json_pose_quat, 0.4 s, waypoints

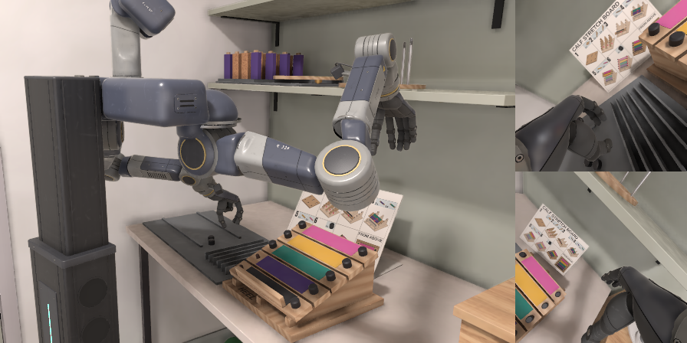R 429 -427 452, 0 0 -100, 100 0 0, 96, tips 15 -12 123, 21 106 124, 4 106 125, -13 107 122, -28 104 102. L 484 126 125, 14 2 -99, -97 20 -13, 32, tips 15 -23 125, 24 -70 125, 6 -70 125, -10 -40 66, -22 -39 59. Base. Camera -504 -848 604, 74 64 -21, 66 -75 2
{"right": {"position": [0.429, -0.427, 0.452], "rotation": [0.002, -0.707, -0.707, -0.001], "gripper": 0.096, "thumb": [0.015, -0.012, 0.123], "index": [0.021, 0.106, 0.124], "middle": [0.004, 0.106, 0.125], "ring": [-0.013, 0.107, 0.122], "little": [-0.028, 0.104, 0.102]}, "left": {"position": [0.484, 0.126, 0.125], "rotation": [0.062, -0.633, 0.771, -0.036], "gripper": 0.032, "thumb": [0.015, -0.023, 0.125], "index": [0.024, -0.070, 0.125], "middle": [0.006, -0.070, 0.125], "ring": [-0.010, -0.040, 0.066], "little": [-0.022, -0.039, 0.059]}, "base": [0.000, 0.000, 0.000]}

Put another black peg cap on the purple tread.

{"right": {"position": [0.429, -0.426, 0.453]}, "left": {"position": [0.522, 0.262, 0.067], "rotation": [0.001, -0.738, 0.674, -0.002], "gripper": 0.033, "index": [0.024, -0.071, 0.125], "ring": [-0.010, -0.040, 0.065]}}
